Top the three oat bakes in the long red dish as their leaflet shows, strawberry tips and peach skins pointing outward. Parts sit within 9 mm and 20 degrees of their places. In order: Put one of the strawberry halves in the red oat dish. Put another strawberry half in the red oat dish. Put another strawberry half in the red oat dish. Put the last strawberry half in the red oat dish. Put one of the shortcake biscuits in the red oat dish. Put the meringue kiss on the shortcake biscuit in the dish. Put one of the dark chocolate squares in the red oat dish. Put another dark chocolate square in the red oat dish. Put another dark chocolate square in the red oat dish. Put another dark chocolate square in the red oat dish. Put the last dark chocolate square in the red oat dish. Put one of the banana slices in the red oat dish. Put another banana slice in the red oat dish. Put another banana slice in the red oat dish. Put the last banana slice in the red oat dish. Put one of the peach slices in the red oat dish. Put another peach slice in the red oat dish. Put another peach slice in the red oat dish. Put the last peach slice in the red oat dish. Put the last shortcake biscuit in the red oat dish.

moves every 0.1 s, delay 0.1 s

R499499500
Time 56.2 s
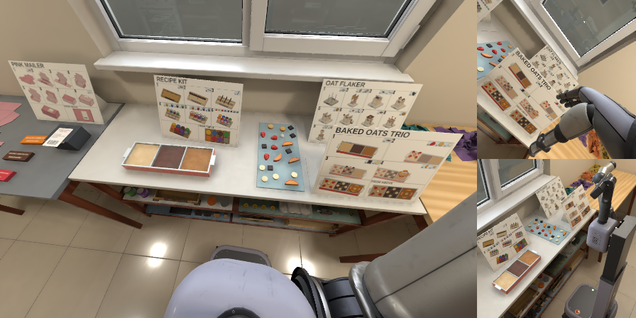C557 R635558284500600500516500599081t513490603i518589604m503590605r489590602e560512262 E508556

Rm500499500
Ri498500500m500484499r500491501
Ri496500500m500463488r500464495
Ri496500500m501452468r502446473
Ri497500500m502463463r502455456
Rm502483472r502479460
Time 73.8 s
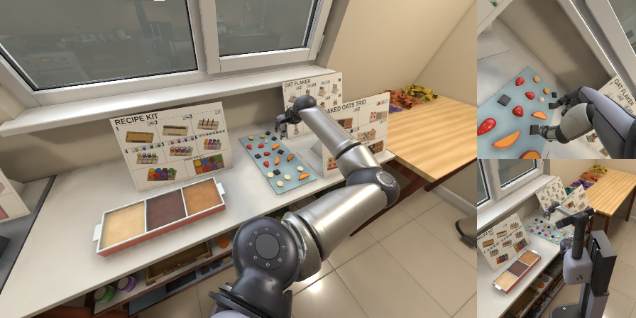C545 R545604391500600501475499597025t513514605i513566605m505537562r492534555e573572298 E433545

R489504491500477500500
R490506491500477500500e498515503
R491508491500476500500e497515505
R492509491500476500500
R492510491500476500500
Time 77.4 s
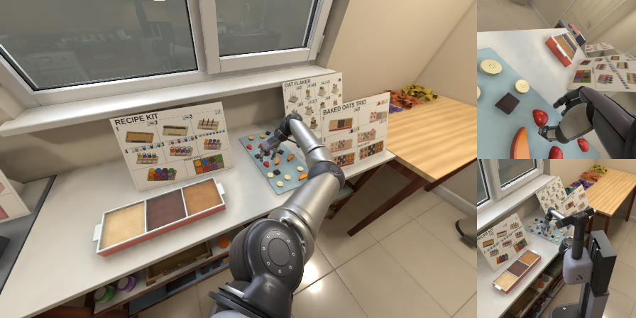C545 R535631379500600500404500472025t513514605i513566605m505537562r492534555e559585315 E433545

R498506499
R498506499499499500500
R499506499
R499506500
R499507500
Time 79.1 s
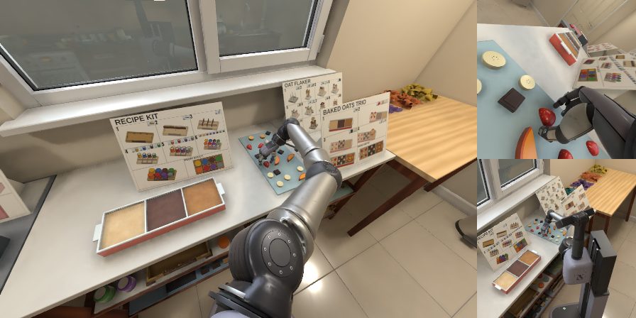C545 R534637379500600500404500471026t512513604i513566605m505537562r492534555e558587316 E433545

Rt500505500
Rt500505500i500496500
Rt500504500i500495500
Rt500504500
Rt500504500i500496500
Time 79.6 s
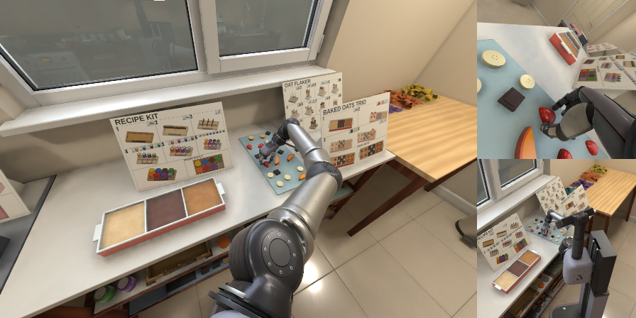C545 R534637379500600500404500471016t513520605i513559605m505537562r492534555e559587316 E433545

Rt500504500i500495500
Rt500505500
Rt500501500i500499500
Rt500505499i501496499m500500499r500500499
Rt500507498i501493498m500500497r500500497
hold
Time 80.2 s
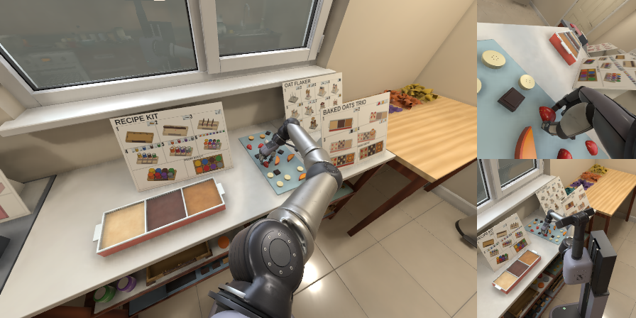C545 R534637379500600500404500471011t513523605i513556605m505537562r492534555e559587316 E433545

Rt501508498i501492498m500500497
Rm500500497r500500498
Rr500500498
R499494499500500499500m500500497r500500498
R499484498
R494472495500498499500m500500498r500501498
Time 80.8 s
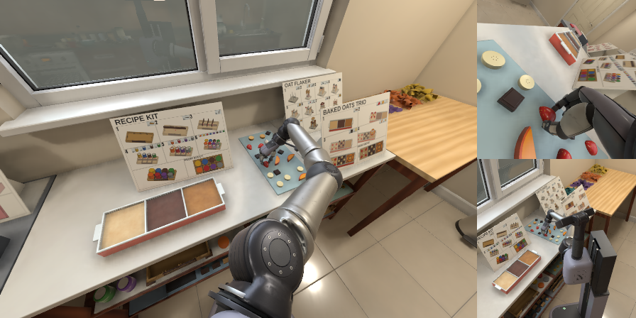C545 R534637379500600500404500471010t513523604i513556605m505537557r492534551e559587316 E433545

R484463489500495500500
R471462481500493500500
R460467474500491500500
R452474469500490500500m500500499r500501499
R448482466499489500500
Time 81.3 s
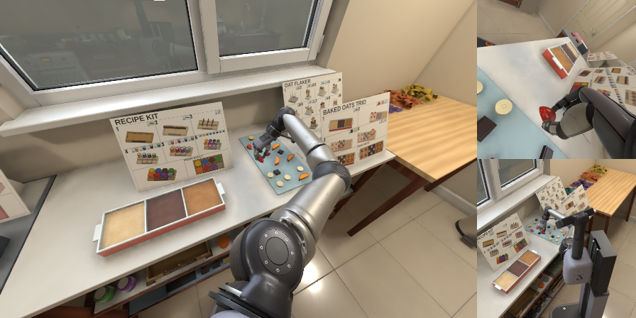C545 R524622373501600501407501462010t513523604i513556605m506537555r492535549e561584313 E433545

R445488465499489500500e499503500
R444494464499489500500e496505503
R444497464500489501500e493503507
R444499464500489501500
R444499463499489501500
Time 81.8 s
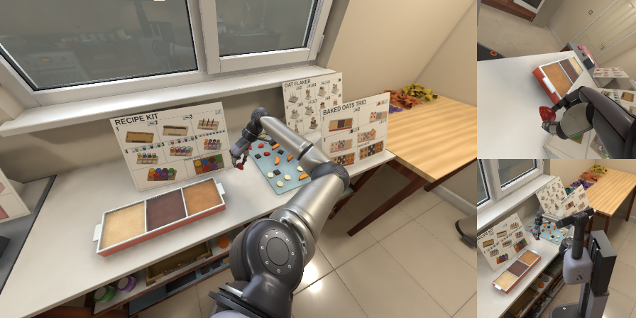C545 R500618358501600501415501447010t513523604i513556605m506537554r492536548e561584314 E433545

R444500463499489500500
R445500463499489500500
R445500464500489500500
R445500464500489501500
R445499464500489501500
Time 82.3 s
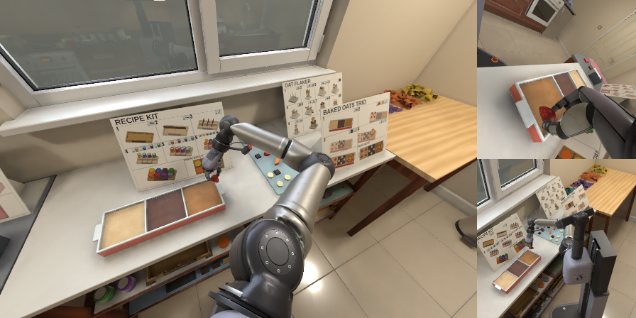C545 R475618342501600500425501434010t513523604i513556605m506537554r492536548e554582321 E433545

R445500464500489501500
R445499464500489500500
R445500463500489500500
R445500463500489500500
R445500464500489501500
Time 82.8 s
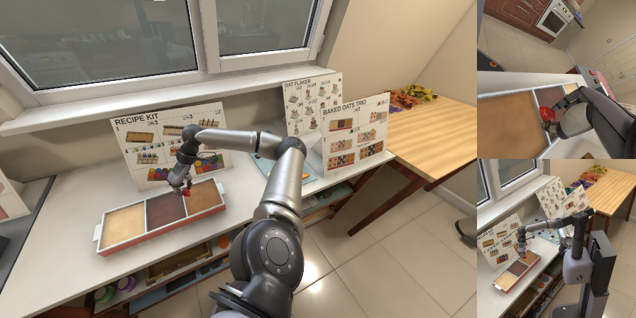C545 R451618327501600500438501422010t513523604i513556605m506537554r492536548e537576331 E433545

R445500464500489501500
R445500464499489501500
R445501464500489500500
R448504465500490500500
R453510469500491501500
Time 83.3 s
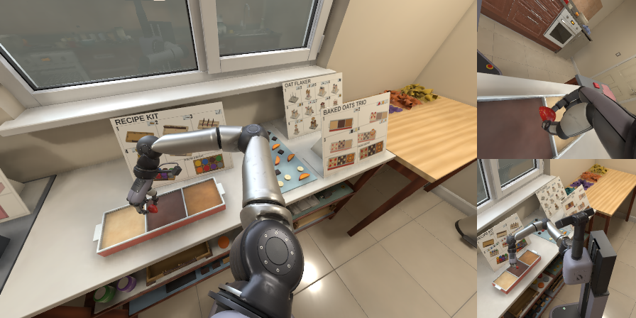C545 R427618312501600500452501412010t513523604i513556605m506537554r492536548e511569337 E433545

R463515475500492501500e456504493
R476518483500494501500
R487516490
R495510495
hold
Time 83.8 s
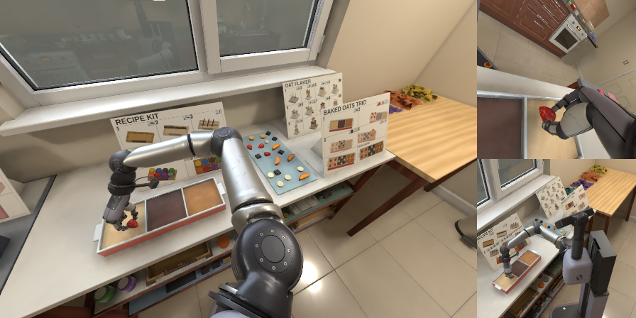C545 R414625304501600500460500408010t513523604i513556605m506537554r492536548e493570334 E433545

hold
hold
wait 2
R501498500
hold
R502499499
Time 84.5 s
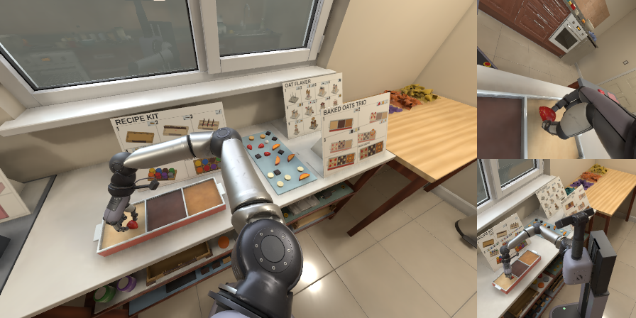C545 R414626304500600500460500408010t513523604i513556605m506537554r492536548e492570334 E433545

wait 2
R500499499
R500499499500499500500
R502502497
R504507494
R504511494
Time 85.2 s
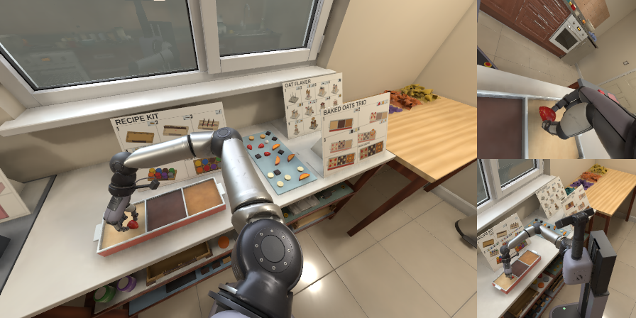C545 R414626303500600500461500408010t513523604i513556605m506537554r492536548e492570334 E433545

R502512496
R500509499
R500505499
hold
hold
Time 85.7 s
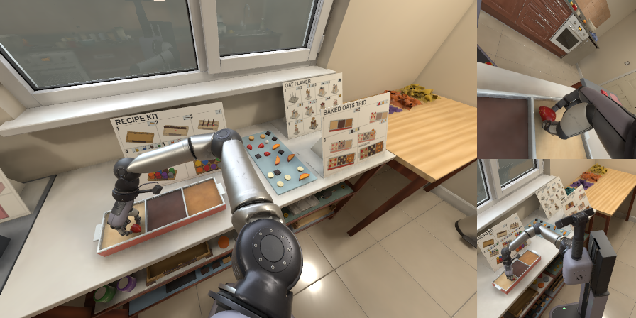C545 R415630302500600500461500408010t513523604i513556605m506537554r492536548e493571335 E433545

hold
Rt501506499i501494499
Rt500502500i500498500
R500498499t500499500i500501500
Rt500498500i500502500
Rt500497500i500503500
Rt500496500i500504500
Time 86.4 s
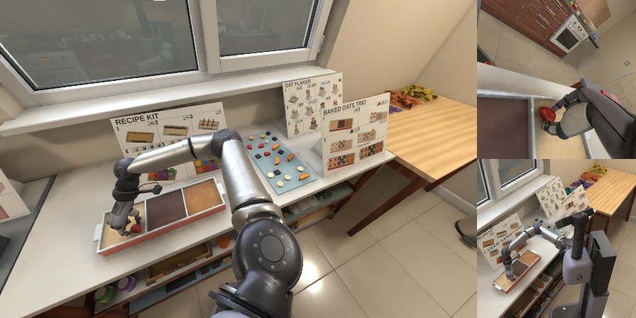C545 R415630302500600500461500408013t513522605i513557605m506537554r492536548e493571335 E433545

Rt500494500i500505500m500500503r500499503
Rm500500505r500499504
Rm500500505r500498505
Ri500501500m500500505r500499504
Rr500499503
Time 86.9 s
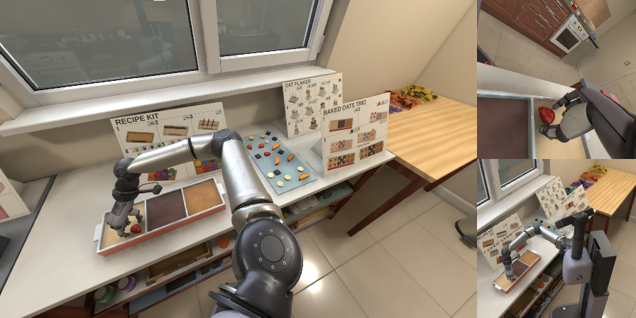C545 R415630302500600500461500408021t513516605i513563606m506537558r492534552e493571335 E433545

Rr500500502
Rm500500501
R500497499
R500494499
R501485500500501500500
R504476501499502500500
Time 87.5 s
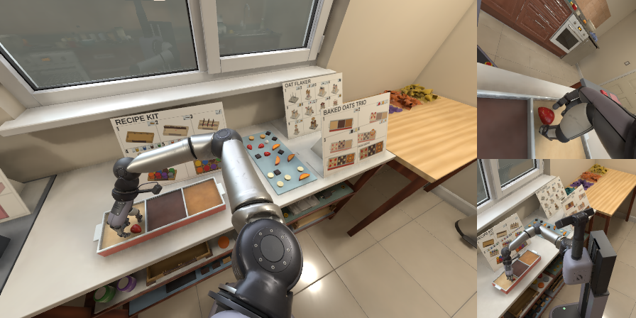C545 R415629302500600500461500408022t513515605i513563606m506537562r492534555e493571335 E433545

R517471508499508500500
R531472516500514500500
R544479524500519500500
R551487528500521500500
R554495531500522500500
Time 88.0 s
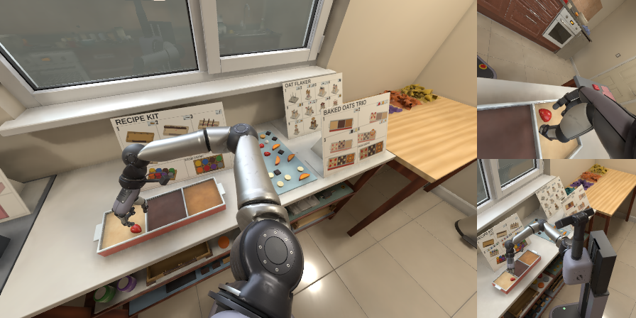C545 R424619307500600500448500414022t513515605i513563606m506537562r492534555e506568337 E433545

R553498532500523500500
R553500533500523499500
R552500534500522499500
R551500536500522499500
R550500537500522499500e551518472
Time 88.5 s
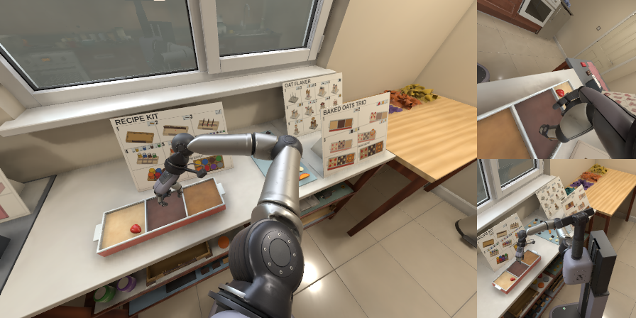C545 R447617321499600499422499437022t513515605i513563606m506537562r492534555e537577331 E433545

R550500538500523499500
R549500538500523499500
R548500539500522499500
R547500540500522500500
R546500542500522499500
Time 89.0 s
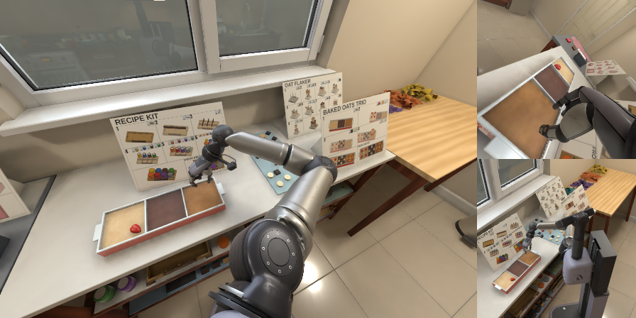C545 R469617338500600499405499467022t513515605i513563606m506537562r492534555e557584318 E433545

R546500543501523499500
R545499543501523499500
R544500544500523500500
R543500545500522500500
R541500546500522499500
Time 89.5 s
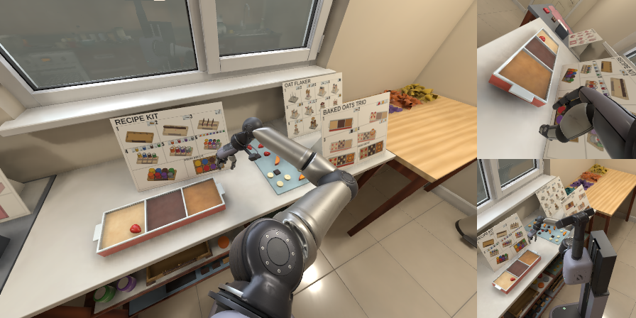C545 R490618357499600499400499501022t513515605i513563606m506537562r492534555e565586308 E433545

R540499546501522499500
R540499547501523499500e499498502
R539499548501523499500e496500505
R538500549500523500500
R536501550500523500500
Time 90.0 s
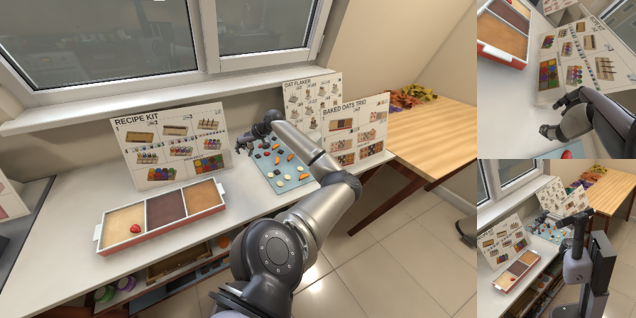C545 R509618377500600499406500535022t513515605i513563606m506537562r492534555e566586308 E433545

R536502551501523499500
R534505551501523499500
R533510550501522499500
R529517546501521499500
R524523540501518499500
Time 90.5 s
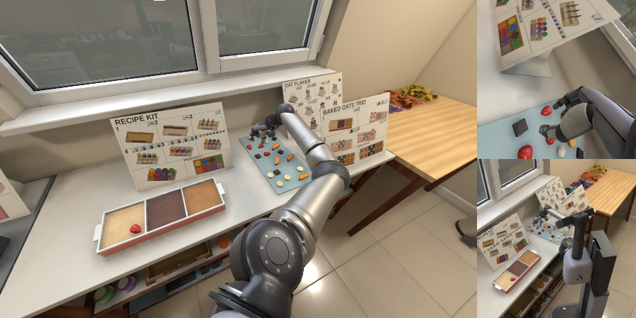C545 R525620400499600499424500565022t513515605i513563606m506537562r492534555e560583315 E433545

R516524528501514499500
R509522517501510499500
R503515508501506499500
hold
hold
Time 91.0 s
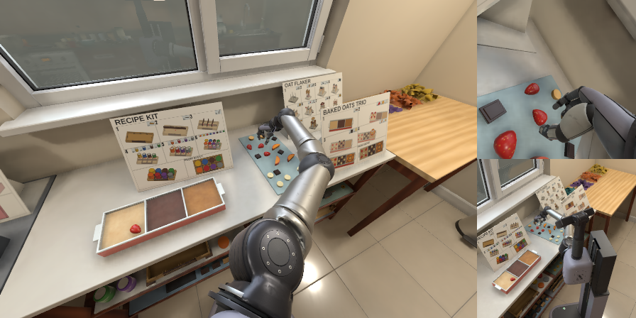C545 R533629411500600499439501579022t513515605i513563606m506537562r492534555e554583321 E433545

R499499499
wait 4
R498500499
hold
R498499499
hold
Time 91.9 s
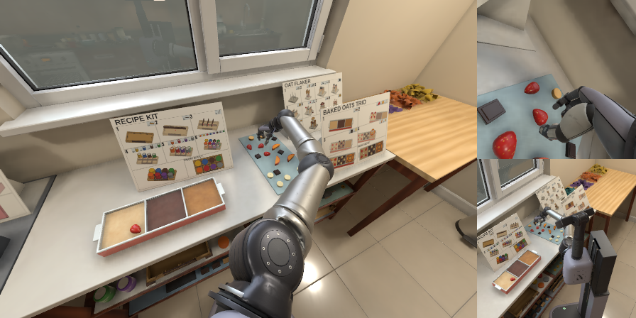C545 R533630412500600500439500580022t513515605i513563606m506537562r492534555e554583321 E433545

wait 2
R498506500500499500500
R497512502500497501500
R497517502
R497517501
R498512499
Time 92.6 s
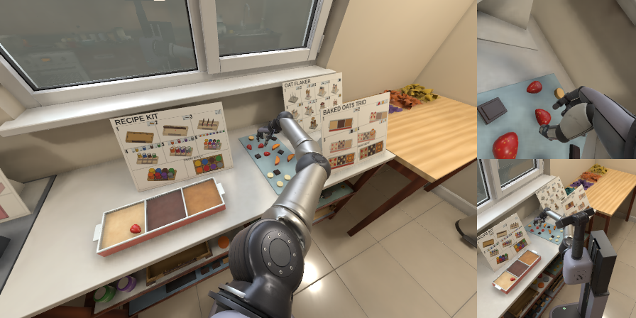C545 R532634412499600499438500578022t513515605i513563606m506537562r492534555e552584322 E433545

hold
R500501499
hold
hold
R499499499501500499500t500505500i500495500
Rt500506500
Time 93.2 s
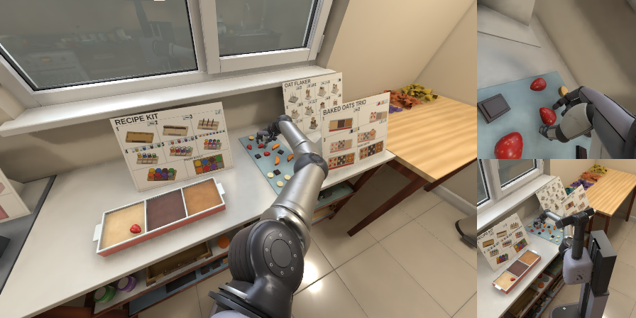C545 R532637413499600500437500578022t513515605i513563606m506537562r492534555e551585322 E433545

Ri500494500
Rt500505500i500494500
Rt500505500i500494500
Rt500505500i500494500
Rt500503499i500496499
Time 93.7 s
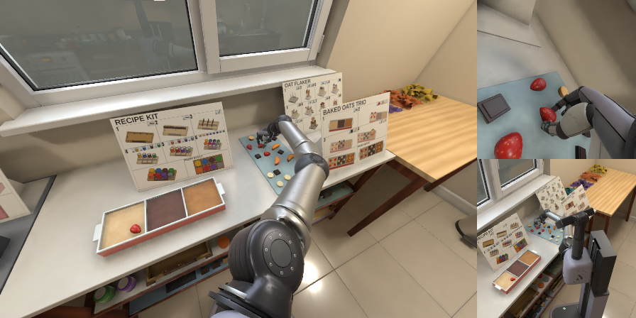C545 R532637413500600501437500578012t513522605i513556606m506537562r492534555e552585322 E433545

R499498499t500507498i501492498m500500498r500500498
R499488499i501492497m500500497
R497476496500501499500t501510498i502491498r500500497e505498498
R489465487500503499500m500500497
R481460475500507500500m500500497r500500498
R471463463500509500500r500500498
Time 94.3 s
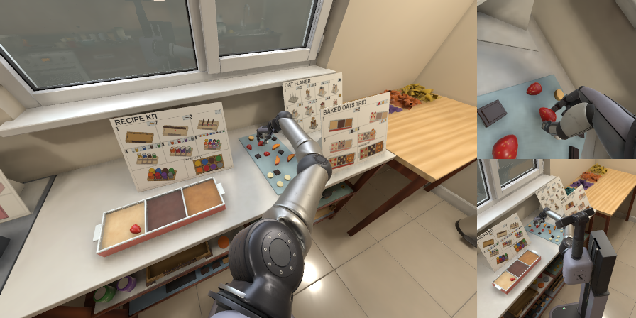C546 R531631411501600500438500579010t513523605i513555606m506537559r492534552e554584320 E433545

R464470455500511500500
R458479450500511500500m500500498r500500498
R455486449500512500500e517492481
R453492449499512501500e511494487
R452497449499512501500t501508498m500501499r500501499e506498492
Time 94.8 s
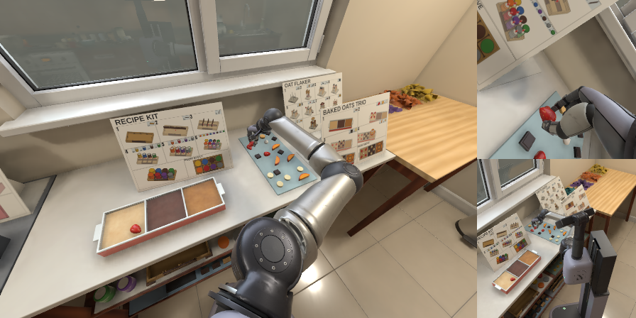C545 R516618393501600501452500587010t513523605i513555606m506537555r492534550e566579309 E433545

R451499450499512501500
R450499451500512500500
R449500452499512500500
R449500453499512500500
R448500454499512501500
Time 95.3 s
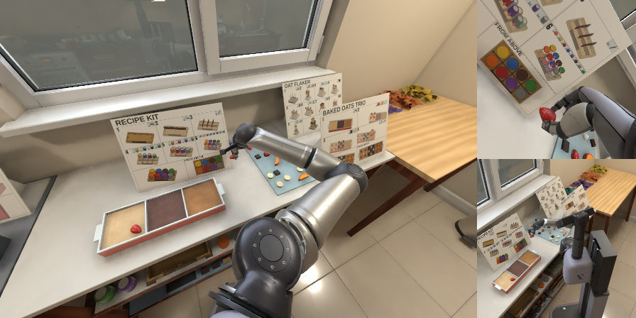C545 R494618372501600501468500595011t513523605i513555606m506538554r492535549e566578309 E433545

R447500455500512501500
R447499457500512500500
R446500458500512500500
R445499459500512500500
R444500459500512500500
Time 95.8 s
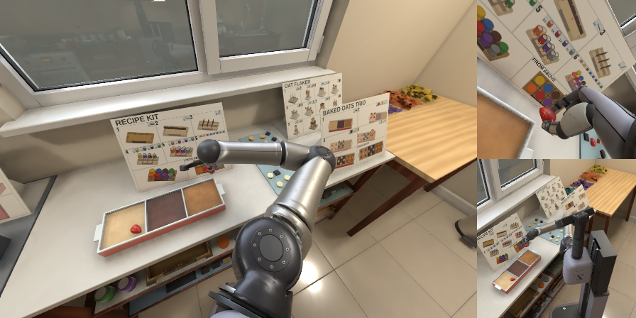C545 R471618353501600500486500599011t513523605i513555606m506538554r492535549e550576324 E433545

R443499460500512500500
R443500461500512500500e419495522
R442499462500512500500e417498513
R441500462499512500500e416496503
R440499463499511501500e418488494
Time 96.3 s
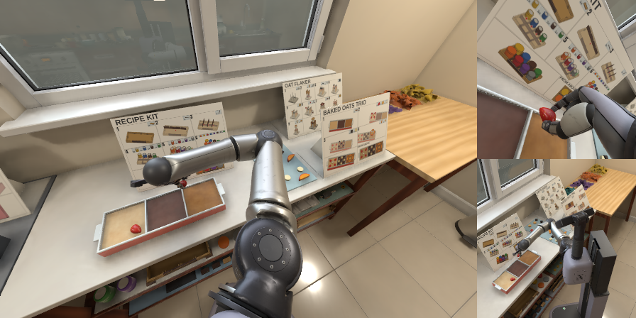C545 R447618336501600500505500600011t513523605i513555606m506538554r492535549e517573337 E433545

R440500465500511500500e420479485
R440499467501511500500e425473477
R440499468501512500500e428470468
R439499469500512501500e432471460
R440501470500512501500t502508498i500491497r500501499e436476453
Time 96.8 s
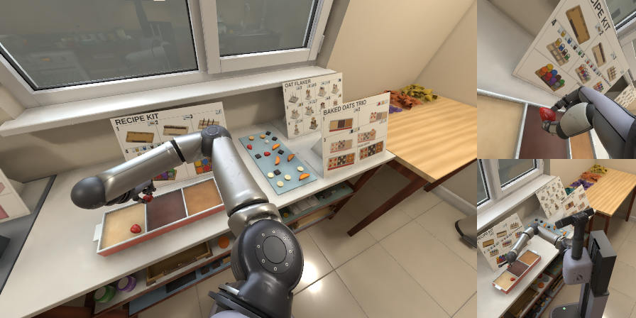C545 R420618322501600500523500597011t513523605i513555606m506538554r492535549e482565330 E433545

R444506474500511501500e443484450
R451511478500509501500e452494452
R465516484500507501500e465504463
R478517489500504501500
R490513495500502501500
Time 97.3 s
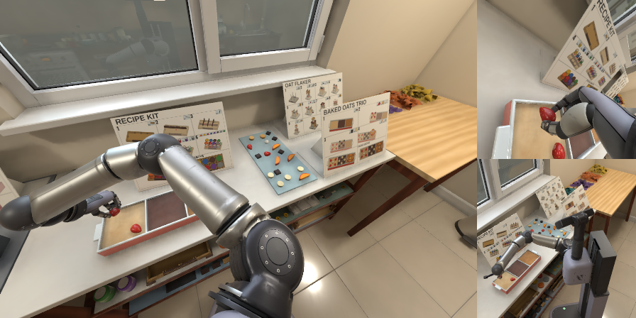C545 R397622312501600499538500592011t514522605i513554605m506538554r492536548e458559310 E433545

R497505498
hold
hold
hold
hold
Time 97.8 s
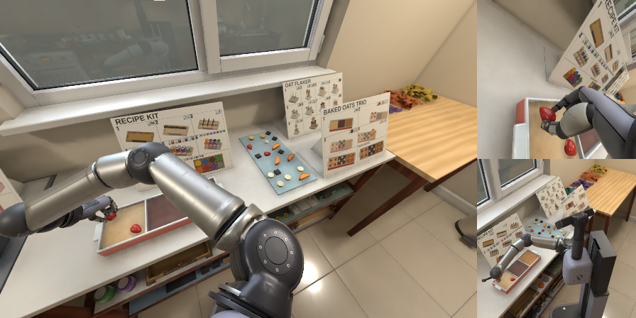C545 R394625311500600499540501592011t514522605i513554605m506538554r492536548e455561308 E433545

hold
R501499499
R502499499t499509498i501492498
R502499500501501500500
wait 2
R500499499500500500500
hold
R500502499
R498507499
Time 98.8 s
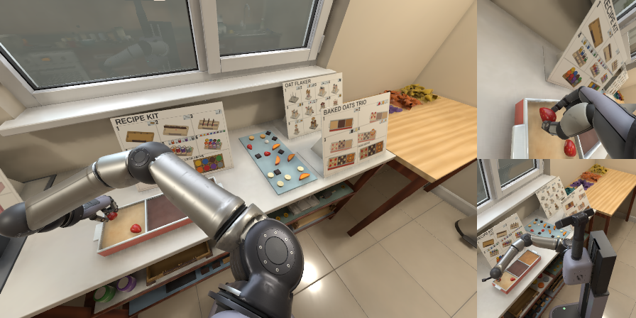C545 R394625311500600500540500591011t513523605i513554605m506538554r492536548e455561308 E433545

R497511500500499500500
R498513500
R500510500
hold
hold
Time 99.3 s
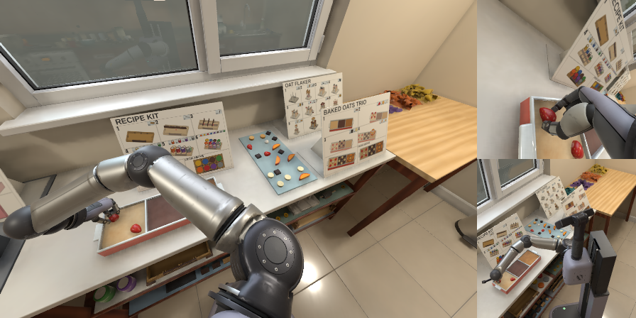C545 R394629311500600500540500592011t513523605i513554605m506538554r492536548e454563307 E433545

hold
Rt501507499i501493499
R500499499t500502500i500498500
R500498499t500499500i500501500
Rt500498500i500502500
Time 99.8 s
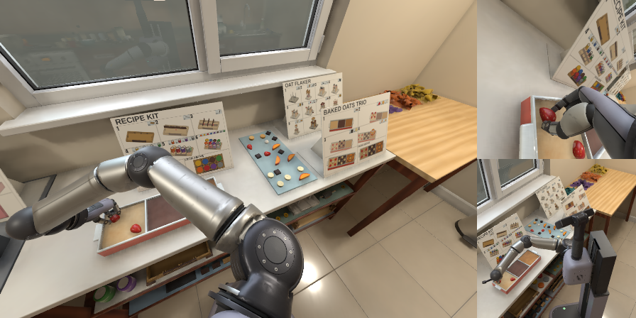C545 R394630311500600500540500592012t513522605i512555606m506538554r492536548e454563307 E433545

Rt500497499i500503499
Rt500496500i500504500
Rt500496500i500505500m500500502r500499503
Rt500498500m500500505r500499504
Ri500502500r500499505
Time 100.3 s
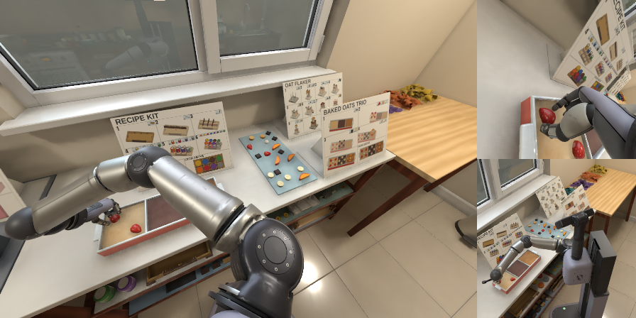C545 R394630311500600500540500592019t512517605i512561606m506538555r492535549e454563307 E433545

Rm499500505r500499504
Rm499499504r500499504
R501497499
R501493499
R501485499
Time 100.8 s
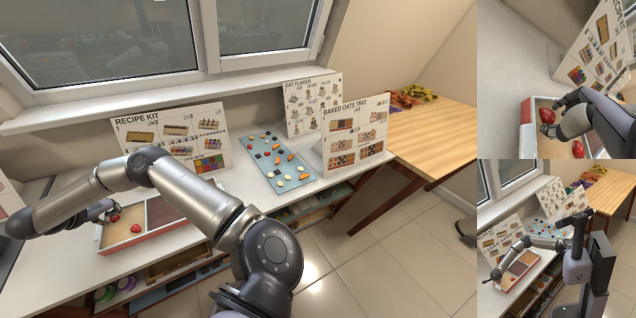C545 R394629311500600500539500592019t512517605i512562606m505537562r492534555e454563307 E433545

R502478500500498500500
R507474506500494500500e513487513
R515474514500489500500
R522479523501484500500
R527485528501482500500
